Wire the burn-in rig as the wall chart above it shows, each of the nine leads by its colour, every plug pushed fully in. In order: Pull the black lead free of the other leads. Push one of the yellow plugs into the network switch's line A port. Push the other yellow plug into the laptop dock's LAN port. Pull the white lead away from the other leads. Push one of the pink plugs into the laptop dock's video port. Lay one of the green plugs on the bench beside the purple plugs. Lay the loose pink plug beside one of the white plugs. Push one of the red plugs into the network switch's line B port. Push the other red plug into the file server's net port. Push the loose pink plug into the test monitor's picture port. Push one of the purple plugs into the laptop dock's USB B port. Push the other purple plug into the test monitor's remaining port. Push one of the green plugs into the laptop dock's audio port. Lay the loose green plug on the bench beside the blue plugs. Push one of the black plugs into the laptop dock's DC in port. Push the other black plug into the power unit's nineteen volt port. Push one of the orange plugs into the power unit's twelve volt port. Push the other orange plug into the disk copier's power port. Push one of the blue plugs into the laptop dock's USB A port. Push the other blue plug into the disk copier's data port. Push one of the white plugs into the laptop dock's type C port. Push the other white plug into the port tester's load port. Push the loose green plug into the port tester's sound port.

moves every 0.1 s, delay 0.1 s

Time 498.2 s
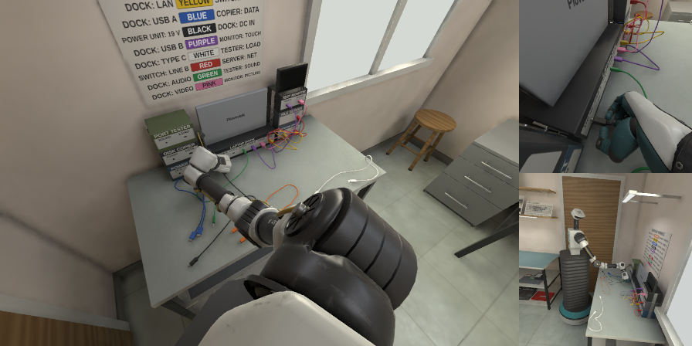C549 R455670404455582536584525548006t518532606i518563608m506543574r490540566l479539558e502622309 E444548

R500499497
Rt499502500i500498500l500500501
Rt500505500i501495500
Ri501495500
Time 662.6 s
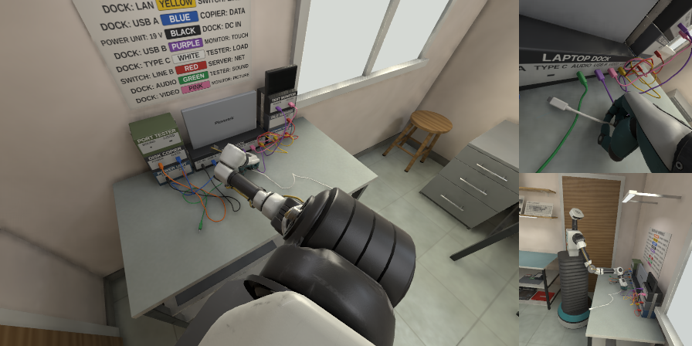C549 R489672400500600500547500588000t518539604i520551605m506543565r490540558l478540552e525623312 E444548

Rr500501499l500501499
Ri504483489m500501499
Rm500501499r500502499
hold
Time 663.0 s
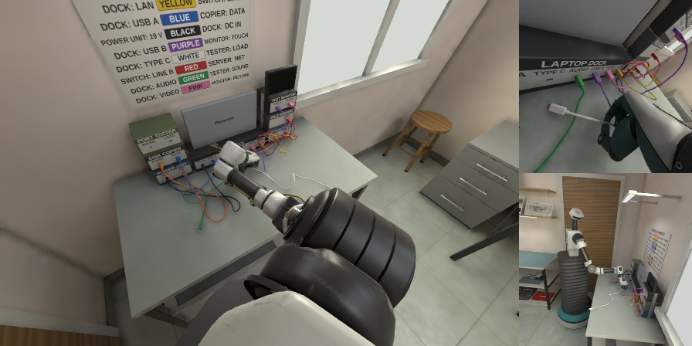C549 R489671400500600500547500588000t518539604i520551605m506544563r490541557l478542551e526623313 E444548

hold
hold
R500490499
R501481499
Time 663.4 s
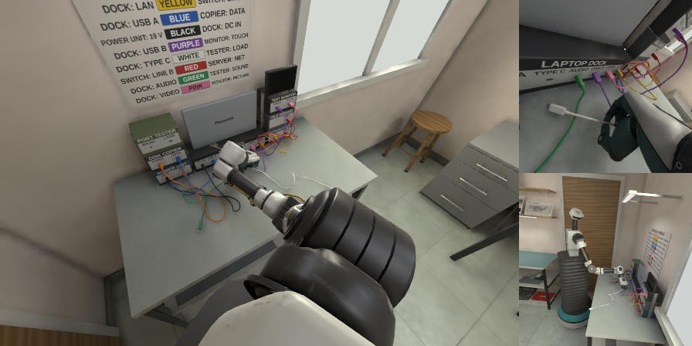C549 R489671400500600500547500588000t518539604i520551606m506545563r490543556l478542551e526623313 E444548

R503475496
R506475492
R512480486
R518488480
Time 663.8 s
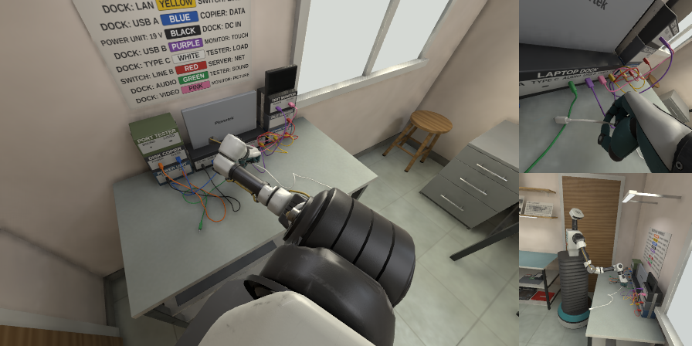C549 R490661398500600500547500588000t518539604i520551606m506545563r490543556l478542551e530622314 E444548

R522498476
R523505475
R523509475
R521512476
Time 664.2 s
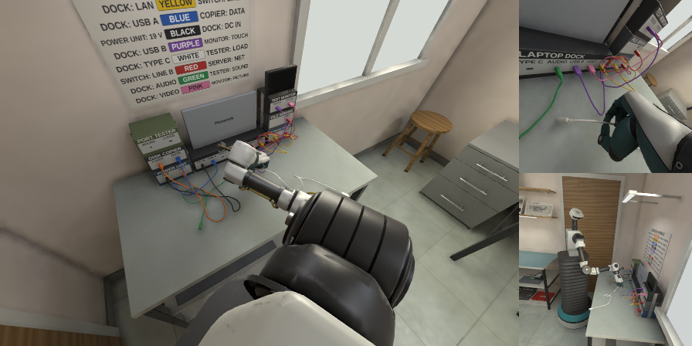C549 R499662389500600500547500588000t518539604i520551606m506545563r490543556l478542551e545620312 E444548

R520514477
R518515479
R516516482
R513517485
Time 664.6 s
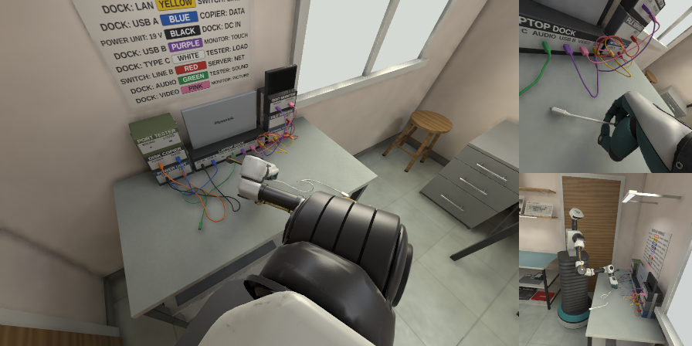C549 R508668380500600500547500588000t518539604i520551606m506545563r490543556l478542551e559617307 E444548

R509518490
R504517494t502518489
R501510497t501512494i502490494m500500502r500499502l500499501
Rt500499501i500504500m500499505r500499503l501497503
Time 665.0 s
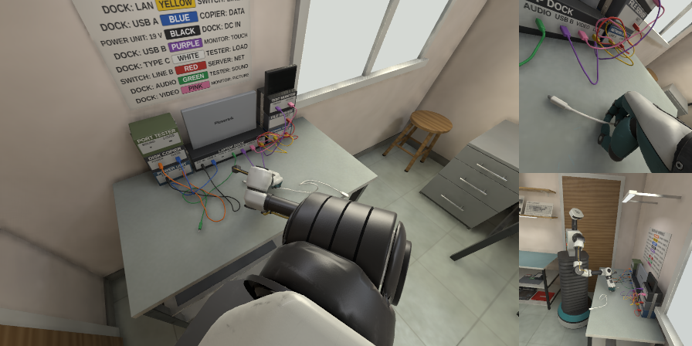C549 R511676376500600500547500588000t518539604i520551606m506545563r490543556l478542551e562618302 E444548

Rt499491502i498514502m500497508r500498508l501498507
R499499499t500489503i498515502m500499508r500499505
Rt500490503m500500506l500500504
Rt500496500i499503500m500501504r500500502l500500502
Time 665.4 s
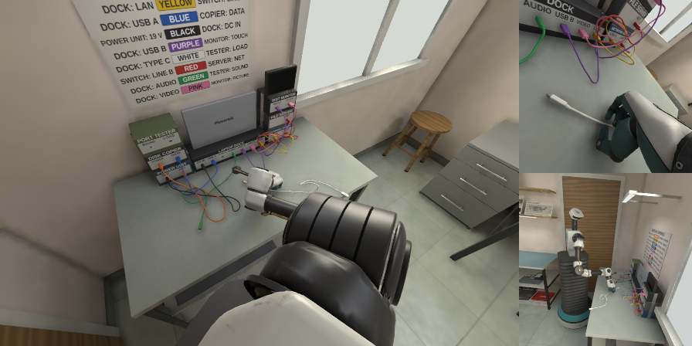C549 R511676376500600500547500588009t518530607i518565608m506543572r490541563l479539558e562618302 E444548

hold
Rt500501499r500500502
Rr500500502
R499497500
R499489500
R499480499
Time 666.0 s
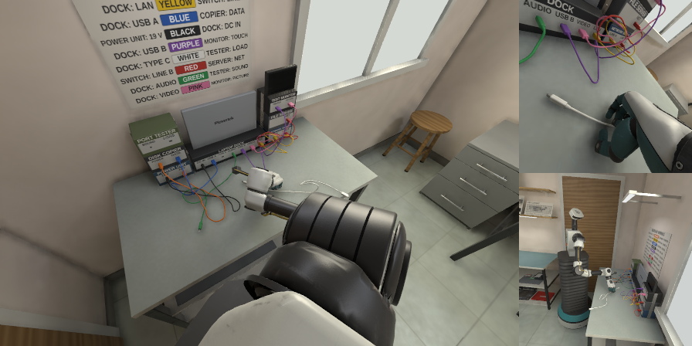C549 R511676376500600500547500588012t518528607i517566608m507544574r490541566l479539559e562618302 E444548

R500476499
R500476499
R499477500
R499478500
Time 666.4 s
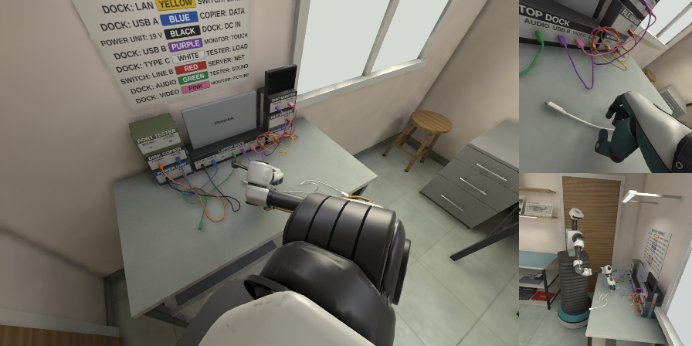C549 R511667376500600500547500588011t518528607i517566608m507544574r490541566l479539559e566612307 E444548

R499485500
hold
hold
hold
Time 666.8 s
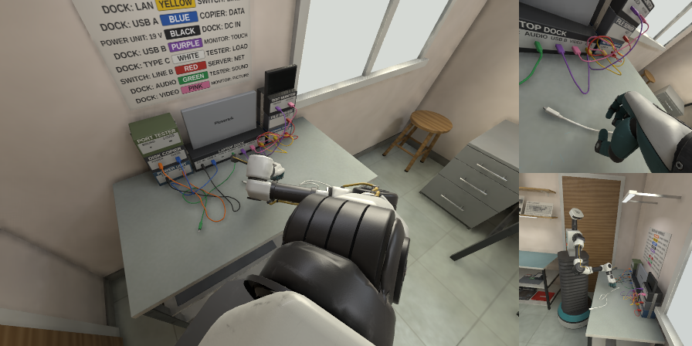C549 R511662376500600500547500588011t518528607i517566608m507544574r490541566l479539559e569606311 E444548

hold
hold
R498499500
R497499500
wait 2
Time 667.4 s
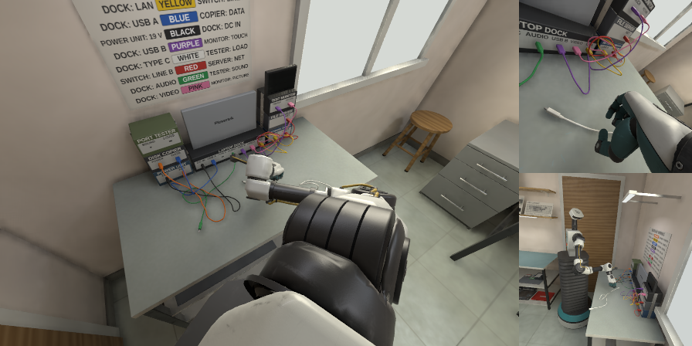C549 R511662376500600500547500588011t518528607i517566608m507544574r490541566l479539559e568607311 E444548

hold
R499498494502501502500t500501499i500498499m500500499
R498497489505502505500t500504498i501496498m500500497r500500498l500500498
R497496482508503509500t499500500i500499500m499500500r500499500l500500501
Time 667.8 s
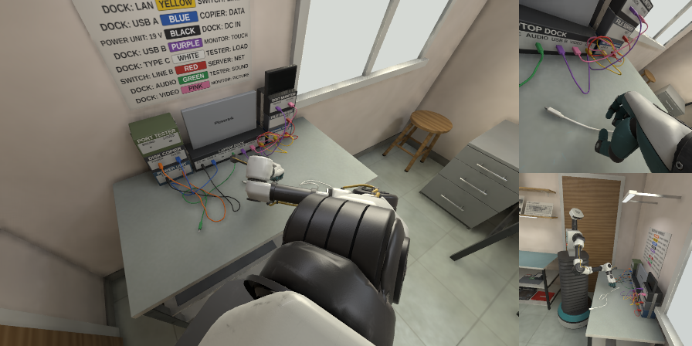C549 R511662375498600502548499588010t518529606i518565607m507544574r490541566l479539559e569607311 E444548

R496495476510504513500t500499501i500501501m500500501l500500501
R495496471511504517500r500500501
R495498468511504519500
R496499471509503518500
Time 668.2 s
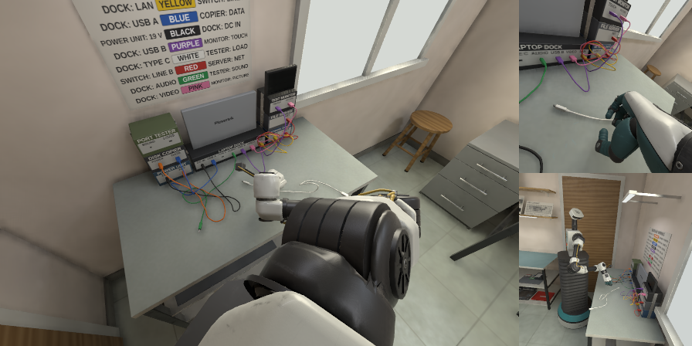C549 R509660365478596517553497585010t518529607i518565608m506543574r490540566l478539560e578603305 E444548

R496499476507502515500
R496499484505501511500
R497499490503501507500
R498499495501500504500
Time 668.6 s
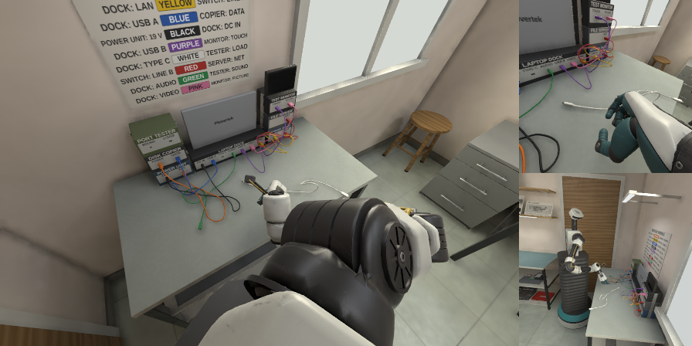C549 R507660357461588527556499583011t518529607i518565608m507543574r490540566l478539560e584603294 E444548

hold
R498500499500500500500
R499500499
hold
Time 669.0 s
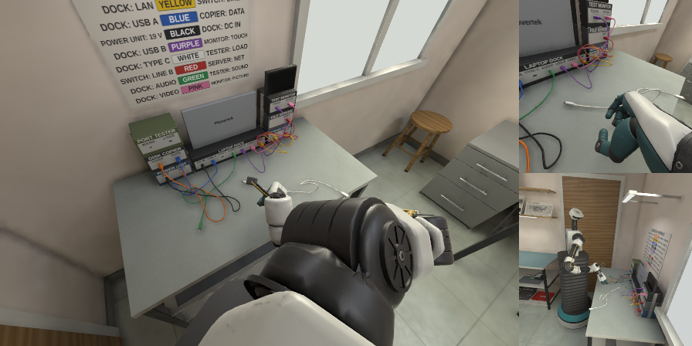C549 R507660356459587528556500583011t518529607i518565608m507543574r490540566l478539560e585603292 E444548

hold
R498499500
hold
B499499500
B496497500
B492493500
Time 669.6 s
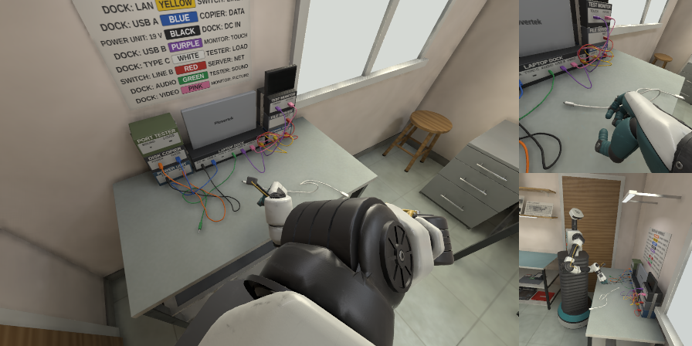C549 R507660356459587528556500583011t518529607i518565608m507543574r490540566l478539560e585603292 E444548

B488489500
B485486500
B481483500
B477480500
